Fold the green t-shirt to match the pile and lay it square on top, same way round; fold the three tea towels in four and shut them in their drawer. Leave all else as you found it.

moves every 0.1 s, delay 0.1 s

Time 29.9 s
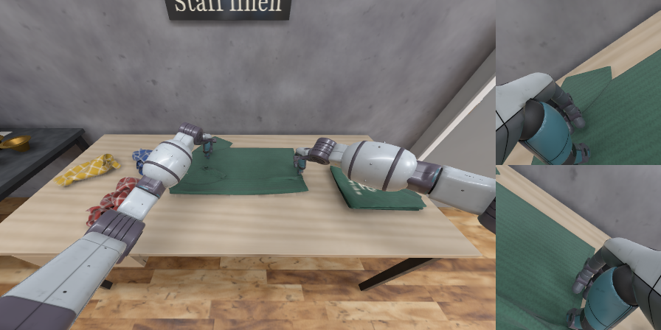C543 R566650409500600507500493600026t522535653i530581655m506581654e639571292 L442650440500600506500506400026t521466653i530419655m506419654e407613302 E500543

R500487507 L500487506
R500490505 L500490504
R500493504 L499492504
R500497502
hold
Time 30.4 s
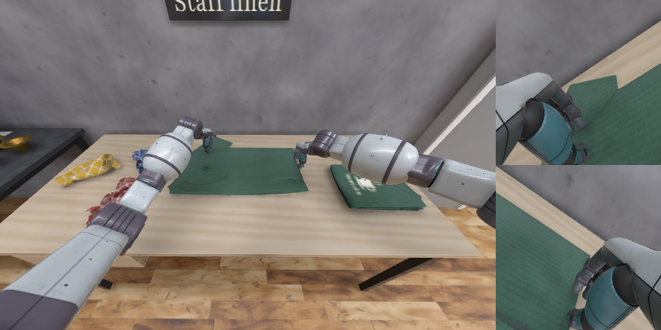C543 R566644412500600507500493600026t521535653i530581655m506581654e639569294 L442644443500600507500507400026t521466653i530419655m506419654e408611305 E500543

hold
hold
R500499497t500498500i500502500m500502500 L501500494500502500500t500497500i500503500m500502500e493501496
R499500495t500495500i500506500m500506500 L503500489500504500500i500502500m500501500
R499500493t500491500i500509500m500509500 L504500483500506500500t501488497i500507498m500503499
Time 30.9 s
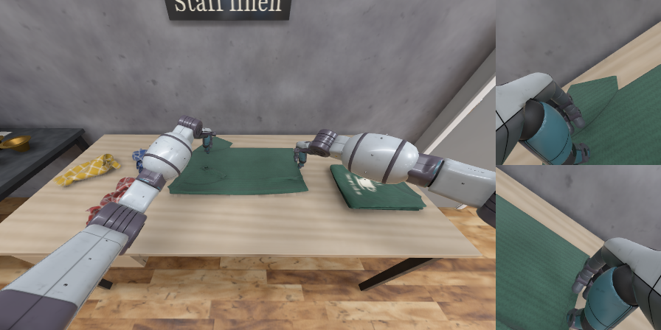C543 R566644411500600507500493600028t521534653i530582655m506582654e639569293 L442644441499600507498507400024t521464654i530420655m506420654e406612303 E500543

R499500491t500490500i500510500m500510500 L505499480500508499500t500498500i500502500m500501500
R500500490499500500500t500491500i500509500m500509500 L505500477500509499500t500496499i500503499
R499501490 L506501475500510499500t501490497i500507498m500504499
R500500490 L506501475500510500500t500502500i500499500m500499500
R499501490499500501500e504496497 L505501476499510500500m500501500
